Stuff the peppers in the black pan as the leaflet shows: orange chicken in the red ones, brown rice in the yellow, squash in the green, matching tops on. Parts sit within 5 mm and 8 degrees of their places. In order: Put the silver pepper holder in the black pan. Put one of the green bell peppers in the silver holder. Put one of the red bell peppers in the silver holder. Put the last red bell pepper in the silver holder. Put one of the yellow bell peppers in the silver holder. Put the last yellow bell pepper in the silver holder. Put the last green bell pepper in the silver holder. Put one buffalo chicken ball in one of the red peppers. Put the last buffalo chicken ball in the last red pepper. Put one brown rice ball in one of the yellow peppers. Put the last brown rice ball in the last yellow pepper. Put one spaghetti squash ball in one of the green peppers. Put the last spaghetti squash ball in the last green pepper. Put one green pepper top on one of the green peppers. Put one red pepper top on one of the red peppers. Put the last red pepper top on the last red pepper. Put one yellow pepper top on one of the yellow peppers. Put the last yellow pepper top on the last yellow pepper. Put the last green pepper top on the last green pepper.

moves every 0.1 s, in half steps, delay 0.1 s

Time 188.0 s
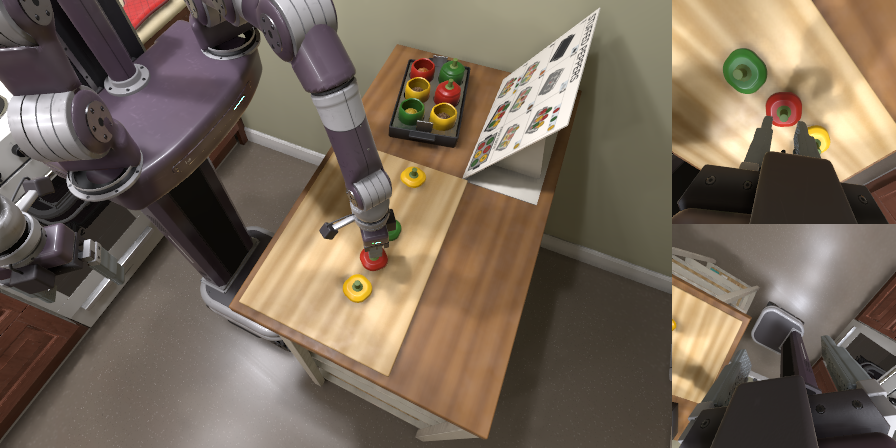C559 R399633309500600500403500475094e397522354 L514690350507600501515500401031e486576381

hold
hold
hold
L499508502
L499518502
L499532502
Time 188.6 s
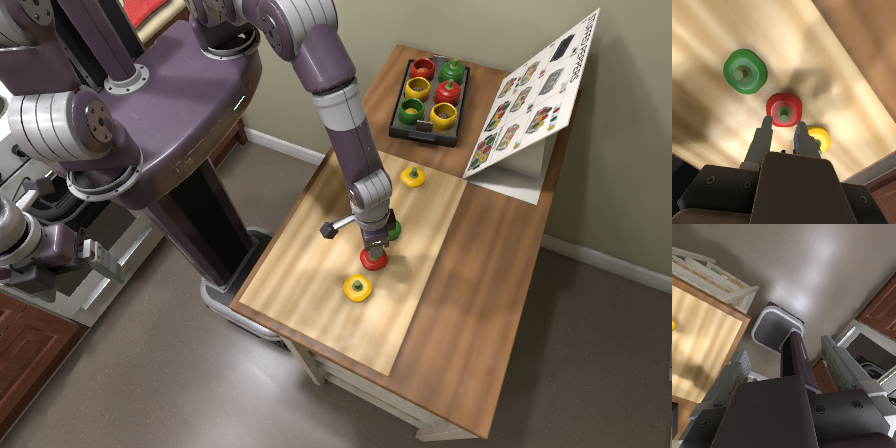C559 R399633309500600500403500475094e397522354 L514690350507600501515500401031e486576381

L501540503
L500538504
L498526504498500499479
L499512502
hold
